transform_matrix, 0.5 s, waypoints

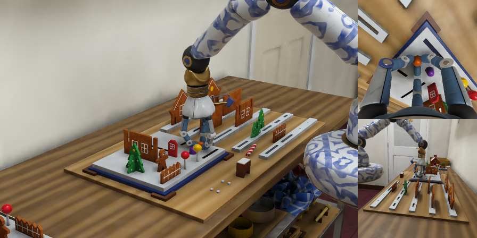R 513 -69 829, -7 -4 -100, 15 99 -5, 17, tips 0 -17 146, 15 8 146, -14 8 145. Camera 314 1274 1397, 18 -92 -34, -98 -20 1
matrix: -0.986 0.150 -0.070 0.513 0.154 0.987 -0.042 -0.069 0.062 -0.052 -0.997 0.829; gripper: 0.017; thumb: 0.000 -0.017 0.146; index: 0.015 0.008 0.146; middle: -0.014 0.008 0.145

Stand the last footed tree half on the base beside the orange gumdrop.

matrix: -0.986 0.149 -0.069 0.513 0.152 0.988 -0.040 -0.069 0.062 -0.050 -0.997 0.840; gripper: 0.025; thumb: 0.000 -0.019 0.146; index: 0.017 0.010 0.146; middle: -0.020 0.011 0.146
